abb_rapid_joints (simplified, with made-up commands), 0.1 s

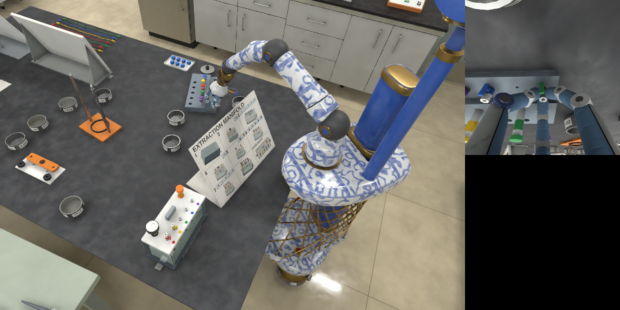R joints 66 58 -4 77 31 33 -127, 342 -559 841, 31 -15 -94, 80 58 17, 6, tips 0 -11 146, 11 6 146, -8 5 146. Torso joints 574. Base. Camera 706 596 1924, -25 -58 -78, -94 35 4
MoveAbsJ [66.4,58.4,-3.7,76.9,31.1,33.4,-126.9], v10, fine, tool0;
g_MoveTo 5.9;
Set_thumb [0.0,-10.9,146.2];
Set_index [10.6,6.3,146.2];
Set_middle [-8.2,5.3,145.9];
Set_torso [574.4];
Set_base [0.0,0.0,0.0];

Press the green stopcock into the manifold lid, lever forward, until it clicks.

g_MoveTo 8.9;
Set_thumb [0.0,6.9,135.2];
Set_index [-13.4,-7.5,129.1];
Set_middle [13.2,-7.6,130.3];
